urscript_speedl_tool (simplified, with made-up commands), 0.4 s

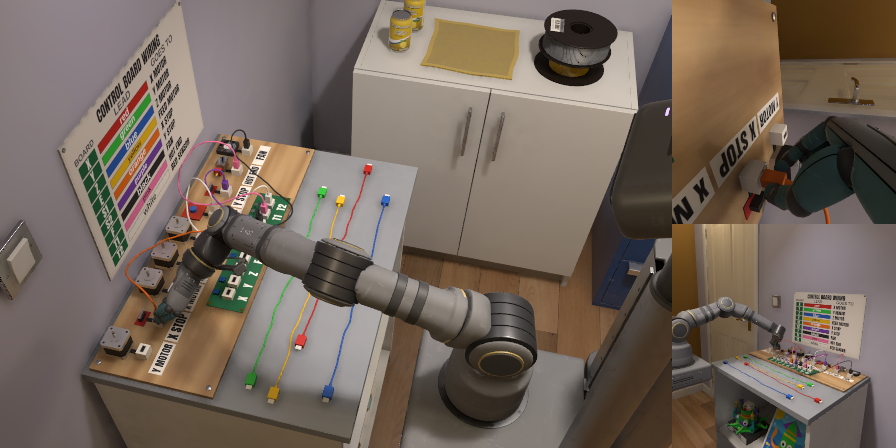R -331 1056 742, -66 75 10, -21 -6 -97, 4, tips 10 29 104, 13 54 105, 6 37 53. Base. Camera 1960, 0 74 68, 100 0 0

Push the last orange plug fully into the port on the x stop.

speedl(in_tool([0.002, -0.019, -0.173, 0.04, 0.27, -0.38]), a=5)
rq_move(206)
set_thumb([0.005, -0.026, 0.003])
set_index([0.000, 0.009, 0.000])
set_middle([-0.001, -0.001, 0.014])
set_base([0.000, 0.000, 0.000])
